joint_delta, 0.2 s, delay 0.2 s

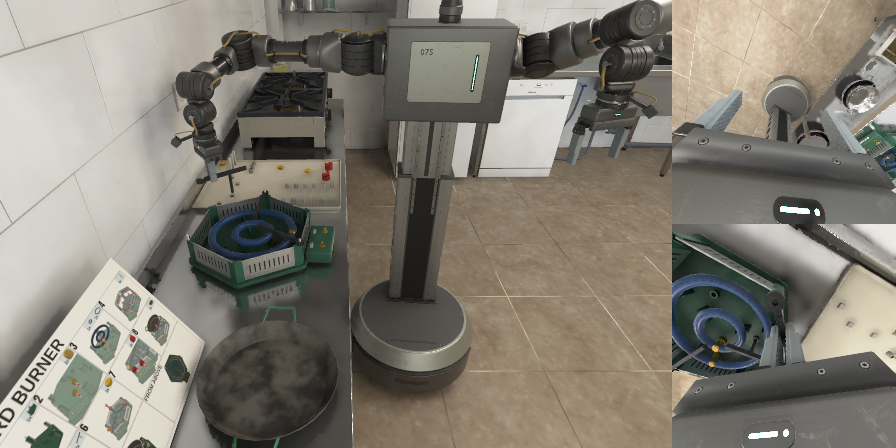R joints 85 101 -99 91 -76 1 -53, 245 -710 195, 0 0 -100, -74 -68 -1, 7. L joints 132 48 -121 128 -75 22 -172, 417 322 384, 0 0 -100, 38 -93 0, 110. Torso joints 875. Base. Camera 1391 -182 790, -83 -10 -54, -11 99 -1

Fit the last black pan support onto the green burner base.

R495467500482504502520493 L499499499497500500498500
